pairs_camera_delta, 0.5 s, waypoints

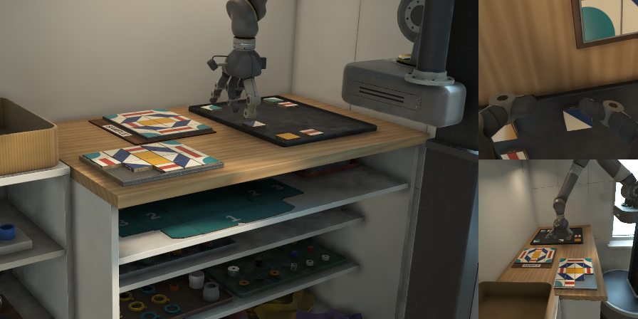R 4 -124 1861, -5 95 32, -41 -31 86, 48, tips 0 -37 158, 30 124 157, 0 35 160, -30 122 159. Base. Camera 498, 4 -95 -30

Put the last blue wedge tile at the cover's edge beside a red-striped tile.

position x=+39 y=+5 z=+66 rotation rx=-1.0 ry=-12.5 rz=-4.7 grip=-1 thumb thumb_x=+0 thumb_y=+0 thumb_z=+0 index index_x=+0 index_y=+0 index_z=+0 middle middle_x=+0 middle_y=+0 middle_z=+0 ring ring_x=+0 ring_y=+3 ring_z=-3 | base forward=+0 left=+0 turn_left=+0.0
